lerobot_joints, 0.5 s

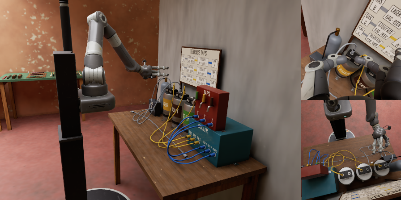R joints -77 30 -42 126 38 -39 80, 631 340 391, 90 23 -36, 37 -85 38, 19, tips 0 -22 158, 30 124 157, 0 20 160, -30 125 156. Torso joints 848. Base. Camera -150 -1258 696, 40 87 -28, 91 -41 2
{"j1.pos": -77.5, "j2.pos": 30.4, "j3.pos": -41.8, "j4.pos": 126.1, "j5.pos": 38.2, "j6.pos": -38.5, "j7.pos": 80.0, "grip.pos": 12, "thumb_x.pos": 0.0, "thumb_y.pos": -22.3, "thumb_z.pos": 157.7, "index_x.pos": 30.3, "index_y.pos": 124.3, "index_z.pos": 157.2, "middle_x.pos": 0.0, "middle_y.pos": 19.9, "middle_z.pos": 159.8, "ring_x.pos": -30.3, "ring_y.pos": 125.1, "ring_z.pos": 156.3, "t1.pos": 848.1, "forward.pos": 0.0, "left.pos": 0.0, "turn_left.pos": 0.0}

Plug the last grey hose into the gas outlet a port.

{"j1.pos": -82.4, "j2.pos": 21.3, "j3.pos": -45.7, "j4.pos": 129.2, "j5.pos": 19.0, "j6.pos": -26.9, "j7.pos": 55.6, "grip.pos": 13, "thumb_x.pos": 0.0, "thumb_y.pos": -21.9, "thumb_z.pos": 157.8, "index_x.pos": 30.3, "index_y.pos": 124.7, "index_z.pos": 156.8, "middle_x.pos": 0.0, "middle_y.pos": 20.1, "middle_z.pos": 159.7, "ring_x.pos": -30.3, "ring_y.pos": 125.1, "ring_z.pos": 157.3, "t1.pos": 848.4, "forward.pos": 0.0, "left.pos": 0.0, "turn_left.pos": 0.0}
